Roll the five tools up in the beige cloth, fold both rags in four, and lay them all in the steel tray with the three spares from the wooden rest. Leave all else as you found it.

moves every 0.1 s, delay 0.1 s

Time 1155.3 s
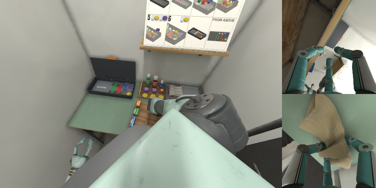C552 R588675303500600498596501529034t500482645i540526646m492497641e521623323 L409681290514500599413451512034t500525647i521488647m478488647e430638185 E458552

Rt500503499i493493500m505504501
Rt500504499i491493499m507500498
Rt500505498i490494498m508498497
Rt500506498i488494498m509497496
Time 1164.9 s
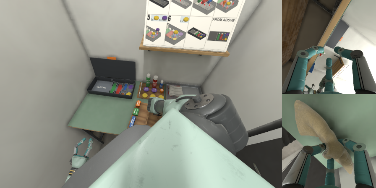C552 R587673302499600496595502530016t500489646i528514645m503505644e521622323 L408681290514500599413451512034t500525647i521488647m478488647e429638184 E458552

R501494499t500524486i476488489m522481479
Rt500526483i473487486m524479475
Rt500526483
R500496499i473487486
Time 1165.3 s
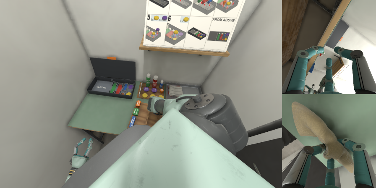C552 R587672302499600496596502530015t500490647i528513645m504505644e522622324 L408681290514500599413451512034t500525647i521488647m478488647e429638184 E458552

hold
hold
hold
hold
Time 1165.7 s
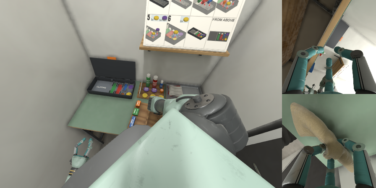C552 R587671302499600496595502530015t500490647i528513645m504505644e522622324 L408681290514500599413451512034t500525647i521488647m478488647e429638184 E458552

hold
R500496499t500528482i471486485m526478473
R500495499m526478472
R500494499i471486484
R500493499t500528481i470486484m526477472
R500493500
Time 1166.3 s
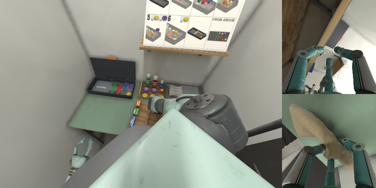C552 R587671302499600496595502530015t500490647i528512645m504506644e522622324 L408681290514500599413451512034t500525647i521488647m478488647e429638184 E458552

R500493500
R500494500
R500494499
R500494499
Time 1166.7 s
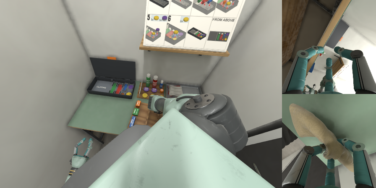C552 R587669303499600497595502530015t500490647i528512645m504506644e522621325 L408681290514500599413451512034t500525647i521488647m478488647e429638184 E458552

R500493499
R500493499
R500493499
hold
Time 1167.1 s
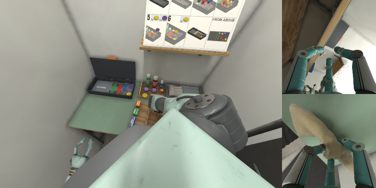C552 R587668303499600497595502530015t500490647i528512645m504506644e523620326 L408681290514500599413451512034t500525647i521488647m478488647e429638184 E458552

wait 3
R501497499
R501496500
R501495502
R501494504
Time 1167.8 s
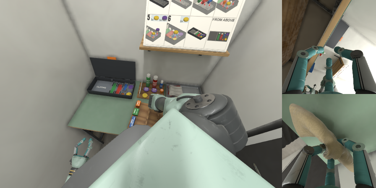C552 R587667303499600496595502530015t500490647i527512645m504506644e523620327 L408681290514500599413451512034t500525647i521488647m478488647e429638184 E458552

R501493505
R501492507501501500500
R501490509
R502489511
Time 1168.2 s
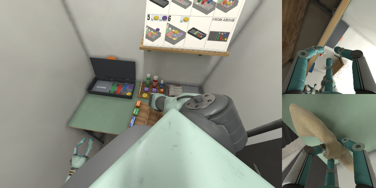C552 R588666305499600496596502529015t500490647i527512645m504506644e523619328 L408681290514500599413451512034t500525647i521488647m478488647e429638184 E458552

R502489513500501499500
R503489514500502499500
R502489515
R503489515501502500500
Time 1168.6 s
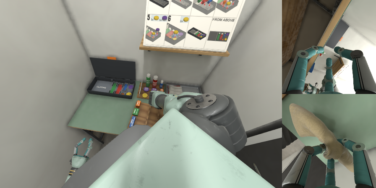C552 R588663309499600496596502528015t500490647i527512645m504506644e523616331 L408681290514500599413451512034t500525647i521488647m478488647e429638184 E458552

R503490516501502500500
R503490516501503500500
R503490516500503500500
R503490516500503500500
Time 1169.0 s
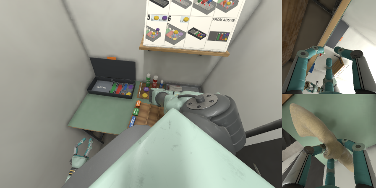C552 R590660315499600497597501525015t500490647i527512645m504506644e524613334 L408681290514500599413451512034t500525647i521488647m478488647e429638184 E458552

R503491516
R503492517501502500500
R503492517501503500500
R503493517501503499500
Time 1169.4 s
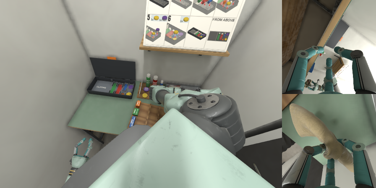C552 R591659322499600496597502525015t500490647i527512645m504506644e525611337 L410682289512500599413451510034t500525647i521488647m478488647e432638184 E458552

R503493516500503499500
R503493516500503500500e499496504
R503493517e500496504
R503494517501503500500e501495504
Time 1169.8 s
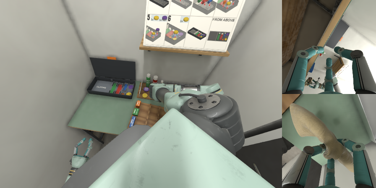C552 R592658328499600496598501521015t500490647i527512645m504506644e525609339 L410682289512500599413451510034t500525647i521488647m478488647e432638184 E458552

R503494516e500494505
R503494515501503499500e500494505
R503495514e500494505
R502496512500502500500
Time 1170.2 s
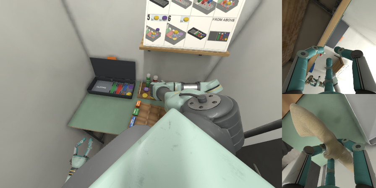C552 R593656334499600497598501518015t500490647i527512645m504506644e525607340 L410682289512500599413451510034t500525647i521488647m478488647e432638184 E458552

R502496510
R501496507501501500500
R501496504
R500497502
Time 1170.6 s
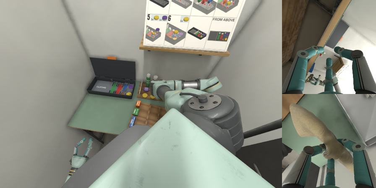C552 R594656338499600496599501517015t500490647i527512645m504506644e526606342 L410682289512500599413451510034t500525647i521488647m478488647e432638184 E458552

R500497501
hold
hold
R500497499500501500500
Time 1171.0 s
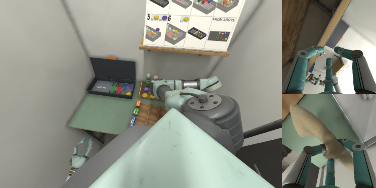C552 R594656339499600497599501516015t500490647i527512645m504506644e526605342 L410682289512500599413451510034t500525647i521488647m478488647e432638184 E458552

hold
hold
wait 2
R500497500
R501497501
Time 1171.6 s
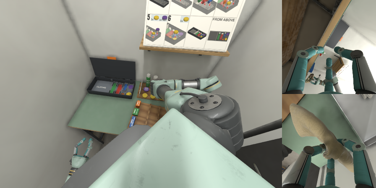C552 R594656339499600497599502515015t500490647i527512645m504506644e526605342 L410682289512500599413451510034t500525647i521488647m478488647e432638184 E458552

R501497503
R501497505
R501497507
R501497509
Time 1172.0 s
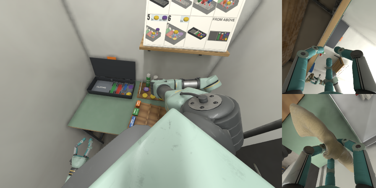C552 R595656341499600497599502515015t500490647i527512645m504506644e526605342 L410682289512500599413451510034t500525647i521488647m478488647e432638184 E458552

R502497510
R502497512
R503498514
R503498515
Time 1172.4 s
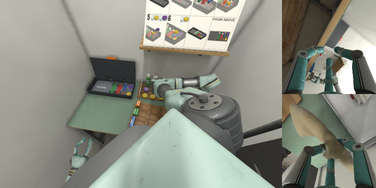C552 R595656344499600496599502516015t500490647i527512645m504506644e527604343 L410682289512500599413451510034t500525647i521488647m478488647e432638184 E458552

R503498516
R503497517501501499500
R503497517
R503498517
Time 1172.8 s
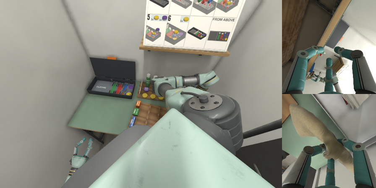C552 R596656350499600497599501515015t500490647i527512645m504506644e528603344 L410682289512500599413451510034t500525647i521488647m478488647e432638184 E458552

R503498516
R503498516
R503498516
R503498516
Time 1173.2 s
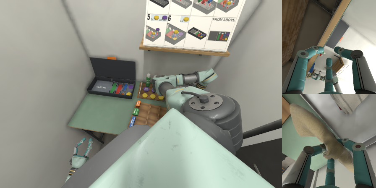C552 R597656356500600497599501515015t500490647i527512645m504506644e529601345 L410682289512500599413451510034t500525647i521488647m478488647e432638184 E458552

R503499517
R503500517
R504501518
R504502517
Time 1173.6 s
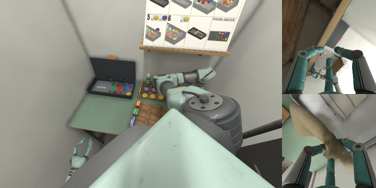C552 R598657362500600497599501515015t500490647i527512645m504506644e531600346 L410682289512500599413451510034t500525647i521488647m478488647e432638183 E458552

R504503517500501500500
R503504516e510502499
R503505515e509503498
R502506512501500500500e508504498
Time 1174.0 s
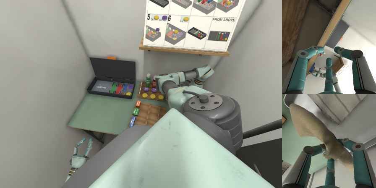C552 R600659368499600496599501514015t500490647i527512645m504506644e534600347 L410682289512500599413451510034t500525647i521488647m478488647e432638183 E458552

R502507510e507503498
R502510508e507504498
R502512506
R501514504
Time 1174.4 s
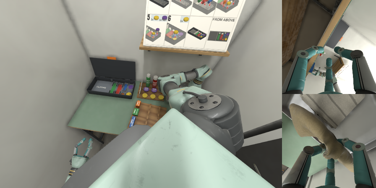C552 R600664372499600496599501514015t500490647i528512645m504506644e537602345 L410682289512500599413451510034t500525647i521488647m478488647e432638183 E458552

R500514503
R500513501
R500511500
R500509499
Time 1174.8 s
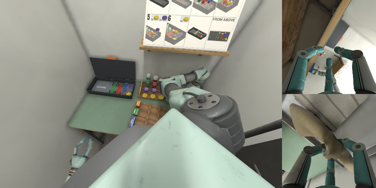C552 R601668373499600497599501514015t500490647i528512645m504506644e538603344 L410682289512500599413451510034t500525647i521488647m478488647e432638183 E458552

R500507499
R500506498
R499504498
R499502499
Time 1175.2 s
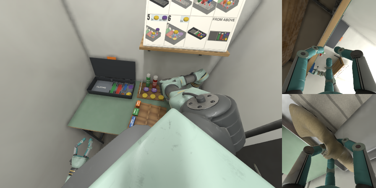C552 R601672373499600497599501514015t500490647i528512645m504506644e539605343 L410682289512500599413451510034t500525647i521488647m478488647e432638183 E458552

R500500499
hold
hold
hold
R500500499500500500500t500525484i471487486m523479476
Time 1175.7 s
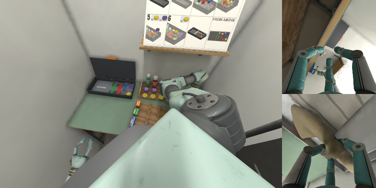C552 R601672373499600497599501514015t500490647i528512645m504505644e540606343 L410682289512500599413451510034t500525647i521488647m478488647e432638184 E458552

Rt500513492i477490493m508487490
Rt500499498i484494500m489498500
R500499498t500494500i487496501m482503502
Rt500494500i486496500m481504502
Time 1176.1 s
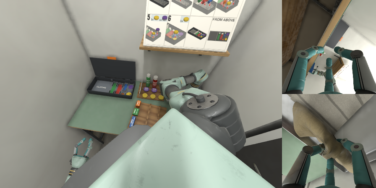C552 R601673374499600497599501514013t500487647i524511647m498505645e540606343 L410682289512500599413451510034t500525647i521488647m478488647e433638184 E458552

Rt500496500i487496499m485504502
Rt500495500i491497498m488505501
Rt500497499
Rt500495499i496499497m494504500
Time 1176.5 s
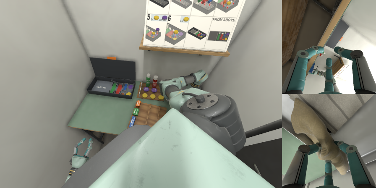C552 R601673373499600497599501514025t500480647i516510649m479509647e540606342 L410682289512500599413451510034t500525647i521488647m478488647e432638184 E458552

Ri498499497
Rt500495499i501501497m497504499
R500498498i502501497m499503499
Rt500496499i504502497m498504499
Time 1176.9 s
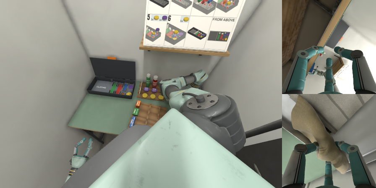C552 R601673373499600497599501514035t500474646i518512646m474514646e540606342 L410682289512500599413451510034t500525647i521488647m478488647e432638184 E458552

Ri503501498m499502500
Rt500496500i505502499m498503500
Rt500498500i502500500m500501500
Rt500507499i492495498m510494497
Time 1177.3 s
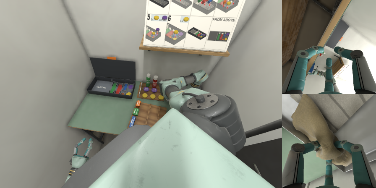C552 R601673373499600497599501514042t500470646i522513645m473516646e540606342 L410682289512500599413451510034t500525647i521488647m478488647e432638184 E458552

Rt500517495i480488492m521487491
Rt500525489i471483483m530482483
Rt500519491i477486486m523487487
Rt500509496i487493492m512494494
